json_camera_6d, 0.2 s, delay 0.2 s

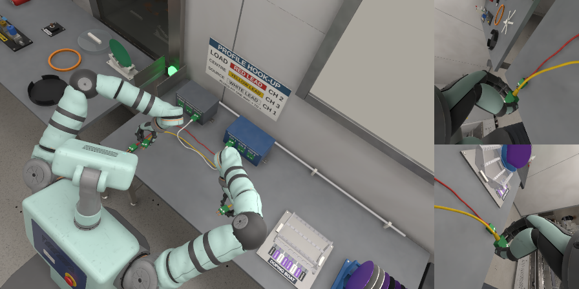R 31 229 1062, -40 62 67, 60 73 -33, 21, tips 13 23 104, 18 56 105, 4 56 106. L -277 -13 1163, -21 75 62, 90 40 -18, 21, tips 13 -24 104, 17 -57 105, 3 -57 105. Base. Camera 1900, 12 -51 -85
{"right": {"position": [0.031, 0.229, 1.062], "rotation": [0.697, -0.270, 0.664, 0.596, 0.733, -0.327], "gripper": 0.021, "thumb": [0.013, 0.023, 0.104], "index": [0.018, 0.056, 0.105], "middle": [0.004, 0.056, 0.106]}, "left": {"position": [-0.277, -0.013, 1.163], "rotation": [0.386, -0.519, 0.763, 0.897, 0.403, -0.180], "gripper": 0.021, "thumb": [0.013, -0.024, 0.104], "index": [0.017, -0.057, 0.105], "middle": [0.003, -0.057, 0.105]}, "base": [0.000, 0.000, 0.000]}

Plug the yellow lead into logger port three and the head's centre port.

{"right": {"position": [0.034, 0.208, 1.050], "rotation": [0.764, -0.042, 0.644, 0.354, 0.862, -0.364], "gripper": 0.005, "thumb": [0.013, 0.033, 0.102], "index": [0.018, 0.051, 0.104], "middle": [0.003, 0.050, 0.103]}, "left": {"position": [-0.267, -0.026, 1.148], "rotation": [0.156, -0.522, 0.839, 0.985, 0.141, -0.096], "gripper": 0.005, "thumb": [0.013, -0.033, 0.102], "index": [0.017, -0.052, 0.104], "middle": [0.004, -0.052, 0.103]}, "base": [0.000, 0.000, 0.000]}
